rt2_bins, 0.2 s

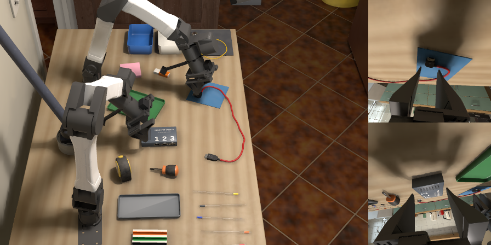R 241 -3 895, 63 -3 -78, 6 100 1, 75. L 447 192 886, 39 -19 -90, 43 90 0, 38. Camera 224 -1204 2232, 8 67 -73, 99 -11 2

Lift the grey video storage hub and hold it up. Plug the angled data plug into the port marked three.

0 127 128 121 127 129 130 0 127 129 122 128 129 126 126
